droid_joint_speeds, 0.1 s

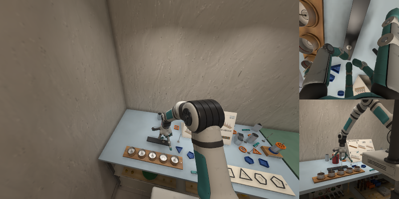R joints -20 36 106 0 37 62, 549 177 927, 0 0 -100, 74 -67 0, 16, tips 0 -16 132, 112 -36 130, 10 13 133, -9 13 133, -113 -36 129. Torso joints 748. Base. Camera 28 205 1709, 79 15 -59, 19 -98 0

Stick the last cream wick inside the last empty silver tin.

[0.00, 0.11, -0.02, 0.00, -0.09, 0.00, 0.90, 0.000, 0.000, 0.000, 0.000, 0.000, 0.000, 0.000, 0.000, 0.000, 0.000, 0.000, 0.000, 0.000, 0.000, 0.000, 0.000, 0.000, 0.000, 0.00]
